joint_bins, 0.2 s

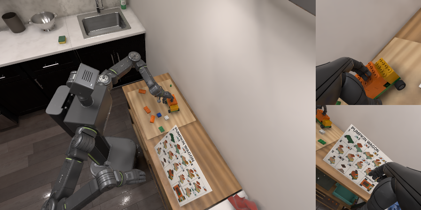R joints 122 99 -90 131 -78 80 -170, 360 -339 1152, 0 0 -100, 91 42 0, 81, tips 13 -10 103, 18 89 104, 3 90 105, -11 90 102, -24 88 86. L joints 83 67 -100 120 39 -71 88, 506 292 937, 4 1 -100, -93 -37 -4, 49, tips 13 -8 104, 19 -71 106, 5 -69 106, -8 -33 55, -18 -33 50. Torso joints 741. Base. Camera 480 -497 2068, -4 55 -83, 99 10 2

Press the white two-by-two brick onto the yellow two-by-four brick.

128 128 128 128 128 128 128 255 128 128 128 128 128 128 128 128 128 128 128 128 128 128 128 130 115 129 129 129 110 145 144 128 128 128 128 128 128 128 128 128 128 128 128 128 128 128 129 128 128 128
